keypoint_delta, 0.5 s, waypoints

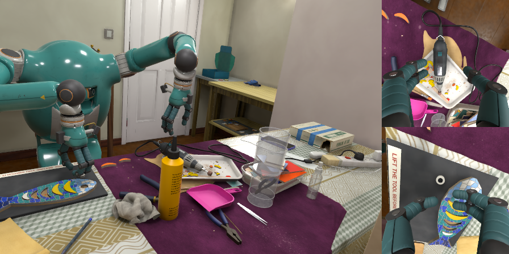R -297 413 705, 1 100 -2, 82 -2 -57, 24, tips 0 -21 130, 12 20 131, -12 20 131. L -17 304 900, -4 98 19, 58 -13 81, 69, tips 0 44 145, 12 -43 147, -12 -42 147. Base. Camera 450, 3 32 95, 99 -11 0

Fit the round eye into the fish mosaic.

R509505525487500471511501532t500500500i500500500m500500500 L500500500503500504498501496t500500500i500500500m500500500 B500500500
